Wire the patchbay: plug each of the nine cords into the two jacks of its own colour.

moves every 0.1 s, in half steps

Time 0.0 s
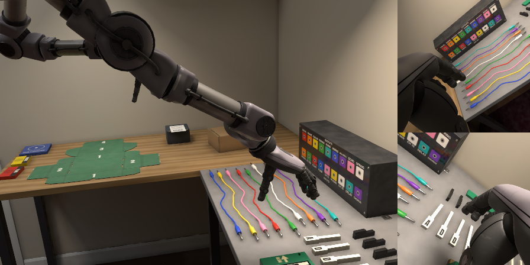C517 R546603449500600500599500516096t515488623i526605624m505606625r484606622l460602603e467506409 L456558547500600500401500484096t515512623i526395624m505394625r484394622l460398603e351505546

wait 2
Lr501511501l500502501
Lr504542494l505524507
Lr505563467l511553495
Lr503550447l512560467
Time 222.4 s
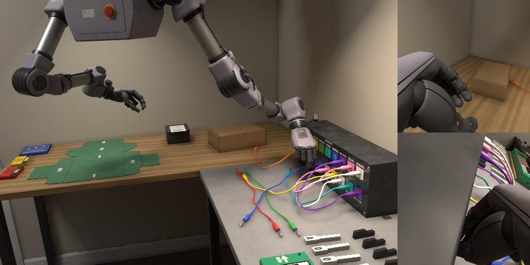C517 R595632560508600500506499400001t515538625i521555625m505552627r488541560l473539554e526548548 L429586637563575480449521417022t515472624i522435625m505434625r489460566l473462559e354540555

R524496506t503520492i499490496m500487493
R527494508t503521491
Rt503522491i499489496m500486493
R526492509t503523491
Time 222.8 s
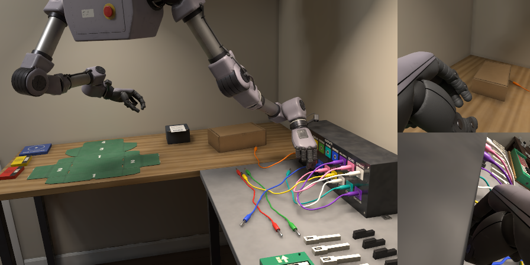C517 R595632559507600500506499400000t514538624i521555625m505552626r488541560l473538554e526548550 L429586637563575480449521417022t515472624i522435625m505434625r489460566l473462559e354540555

Rt503524490i499488495m500485492
Rt504525489i499487495
Rt504526488m500484491r500500499
R515494505t503522491i499490496m500488493r500501500
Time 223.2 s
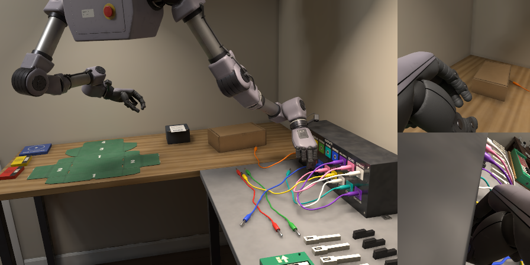C517 R595632559507600500506499400000t514538624i521554626m505552626r488541560l473538554e527548550 L429586637563575480449521416022t515472624i522435625m505434625r489460566l473462559e354540555

R502498501t502509496i500499498m500499497r500500503l500500502
R497500501t501495500i501509500m500510499r500499505l500499504
R497500501t500491500i501511500m500512499r500499505l500499505
Rt500489500i501510500m500512499r500499504
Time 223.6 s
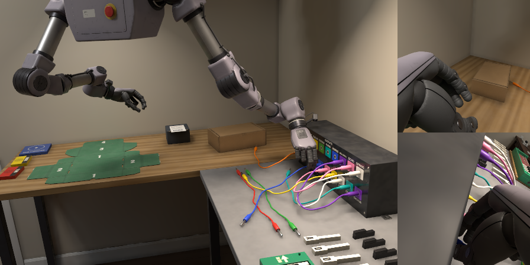C517 R595632560509600500506500400011t515534624i522561625m505560625r489540564l473538558e525549548 L430586637564575480449521417022t515472624i522435625m505434625r489460566l473462559e354540555

Rt500493500i500505500m500506500
Rt500498500i500501500
R498496499
R496488498m500499500
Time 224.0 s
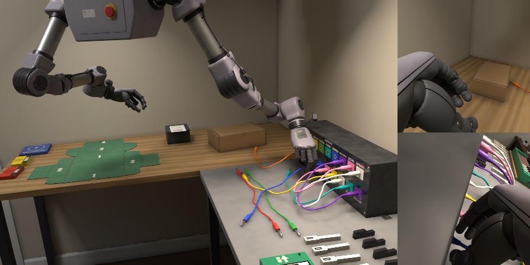C517 R594631560509600501506500400023t515528624i522566625m505566625r489540566l473537560e525549547 L430586637564575480449521417022t515472624i522435625m505434625r489460566l473462559e354540555

R489474495502494501500
R480460491503488499500
R468450484505470502500
R458446477508450508500
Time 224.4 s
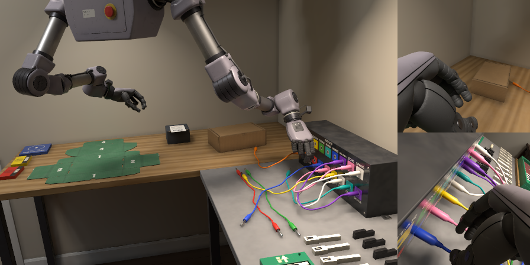C517 R589623558508600505521503402022t515528624i522566625m505565625r489540566l473537560e522549533 L430586638564575480449521417022t515472624i522435625m505434625r489460566l473462559e354540555

R455450474504430521500
R459460473500418535500
R467470477495414546500
R469478476492414549500
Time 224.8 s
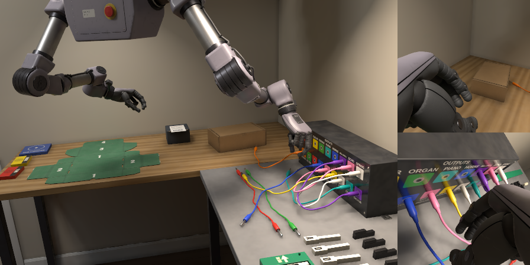C517 R580615552480598500569514429022t515528624i522566625m505565625r489540566l473537560e522539510 L430586637564575480449521417022t515472624i522435625m505434625r489460566l473462559e354540555

R469482476491410551500
R469486476491412551500
R469488476491414551500
R467490475493414551500
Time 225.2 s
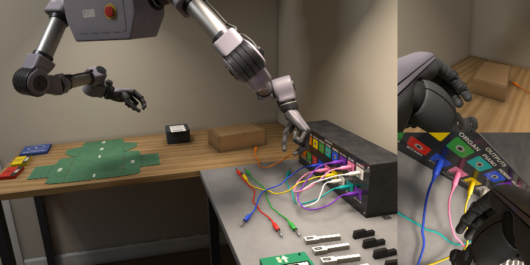C517 R572611546455585472589541480022t515528624i522566625m505565625r489540566l473537560e529528501 L430586637564575480449521417022t515472624i522435625m505434625r489460566l473462559e354540555

R464494473496414553500
R463494471499414552500
R461496470503414554500
R460498467507416553500
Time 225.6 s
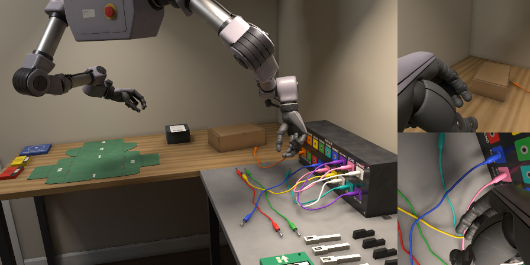C517 R565610539452569445569568524022t515528624i522566625m505565625r489540566l473537560e535520497 L430586637564575480449521417022t515472624i522435625m505434625r489460566l473462559e354540555

R456500466512414553500
R457500464514416552500
R456502461521416553500
R455502458525418552500
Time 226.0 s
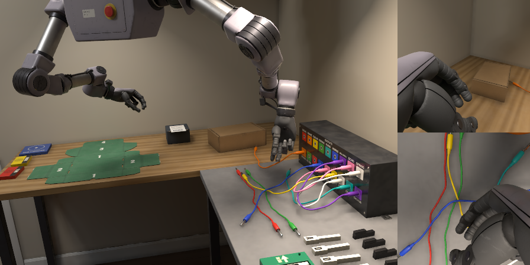C517 R555610530471560426505579562022t515528624i522566625m505565625r489540566l473537560e538513495 L430586637564575480449521417022t515472624i522435625m505434625r489460566l473462559e354540555

R455504454530418552500
R455508454533422549500
R454512450540424548500
R452516444547426547500
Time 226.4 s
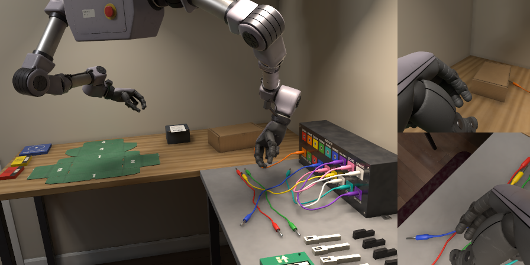C517 R546612520490572432443552564022t515528624i522566625m505565625r489540566l473537560e540506492 L430586637564575480449521417022t515472624i522435625m505434625r489460566l473462559e354540555

R454522441555432544500
R453530438564436539500
R456542437571448527500
R457556440572464516500
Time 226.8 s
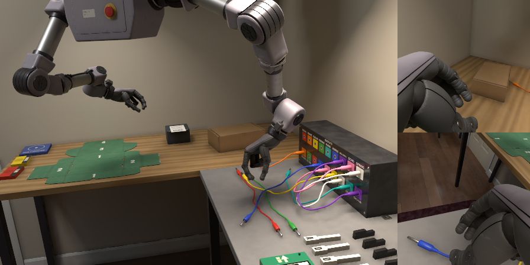C517 R537620509492594467412509547022t515528624i522566625m505565625r489540566l473537560e539502489 L430586637564575480449521417022t515472624i522435625m505434625r489460566l473462559e354540555

R463566449559484504500
R472570464541504496500
R485560480522514494500
R493542490509516495500
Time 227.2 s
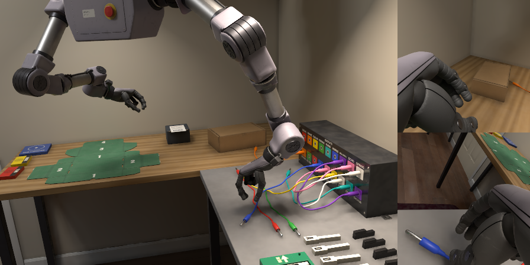C517 R532633503493600493414498550022t515528624i522566625m505565625r489540566l473537560e527512486 L430586637563575480449521417022t515472624i522435625m505434625r489460566l473462559e354540555

R497522497501510498500
R499508497500504500500
hold
hold
R500500500
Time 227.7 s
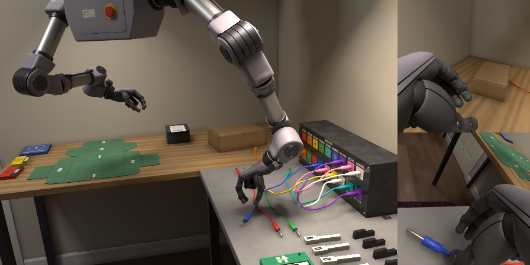C517 R532635503494600494415498553022t515528624i522566625m505565625r489540566l473537560e525515486 L430586637564575480449521417022t515472624i522435625m505434625r489460566l473462559e354540555

R498508495
R496518489
R492530483
R493536482499498497500
